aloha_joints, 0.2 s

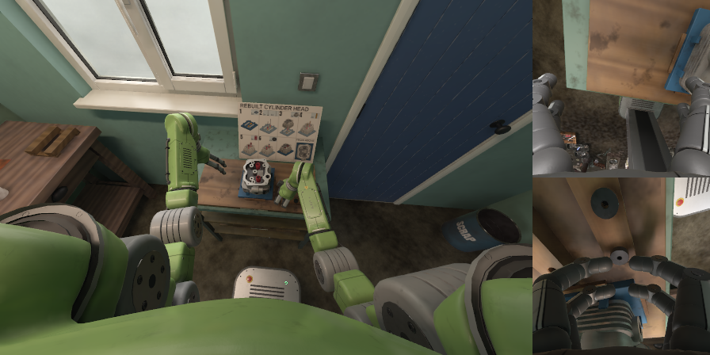R joints -15 -12 43 66 157 110 -4, 475 -30 43, 6 25 -97, -97 26 0, 17, tips 18 -16 131, 18 16 131, -18 16 131, -18 -15 131. L joints 14 -15 85 36 132 131 -143, 508 308 181, 3 1 -100, 16 -99 -1, 126, tips 19 83 142, 18 -82 142, -18 -82 142, -18 82 142. Torso joints 834. Base. Head 5 58. Camera 102 7 816, 53 5 -85, 9 -100 0
[0.251, -0.255, 1.475, 0.632, 2.305, 2.287, -2.499, 1.00, 0.019, 0.083, 0.142, 0.018, -0.082, 0.142, -0.018, -0.082, 0.142, -0.018, 0.082, 0.142, -0.270, -0.207, 0.758, 1.158, 2.749, 1.915, -0.073, 0.13, 0.018, -0.016, 0.131, 0.018, 0.016, 0.131, -0.018, 0.016, 0.131, -0.018, -0.015, 0.131, 0.834, 0.000, 0.000, 0.000, 0.089, 1.012]

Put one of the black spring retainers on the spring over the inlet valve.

[0.251, -0.255, 1.475, 0.632, 2.305, 2.287, -2.499, 1.00, 0.018, 0.082, 0.142, 0.018, -0.082, 0.142, -0.018, -0.083, 0.141, -0.018, 0.083, 0.142, -0.271, -0.207, 0.757, 1.157, 2.749, 1.914, -0.072, 0.14, 0.018, -0.018, 0.131, 0.018, 0.018, 0.131, -0.018, 0.018, 0.131, -0.018, -0.018, 0.131, 0.834, 0.000, 0.000, 0.000, 0.090, 1.012]
